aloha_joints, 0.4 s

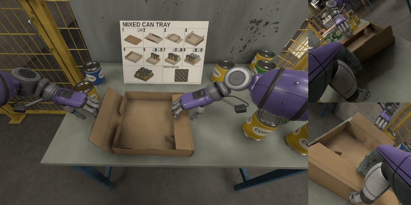R joints 85 54 -81 101 109 -51 -58, 439 -114 914, 1 12 -99, 1 99 12, 47, tips 15 16 124, 21 77 125, 4 78 125, -12 79 122. L joints 111 62 -122 81 -23 59 71, 444 262 907, 0 -26 -96, 2 96 -26, 46, tips 15 -16 124, 21 -78 126, 4 -77 125, -13 -79 121. Torso joints 468. Base. Head 1 50. Camera 145 2 1351, 64 1 -77, 1 -100 0
[1.933, 1.087, -2.123, 1.410, -0.397, 1.038, 1.244, 0.48, 0.015, -0.016, 0.124, 0.021, -0.078, 0.126, 0.004, -0.077, 0.125, -0.013, -0.079, 0.121, 1.492, 0.950, -1.415, 1.768, 1.899, -0.896, -1.016, 0.49, 0.015, 0.016, 0.124, 0.021, 0.077, 0.125, 0.004, 0.078, 0.125, -0.012, 0.079, 0.122, 0.468, 0.000, 0.000, 0.000, 0.012, 0.873]

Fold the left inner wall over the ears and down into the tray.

[2.044, 1.064, -2.123, 1.619, -0.468, 0.895, 1.457, 0.49, 0.015, -0.016, 0.124, 0.021, -0.078, 0.126, 0.004, -0.078, 0.125, -0.013, -0.078, 0.122, 1.490, 0.942, -1.429, 1.751, 1.881, -0.903, -1.010, 0.48, 0.015, 0.016, 0.124, 0.021, 0.077, 0.125, 0.004, 0.075, 0.126, -0.012, 0.078, 0.122, 0.467, 0.000, 0.000, 0.000, 0.011, 0.873]
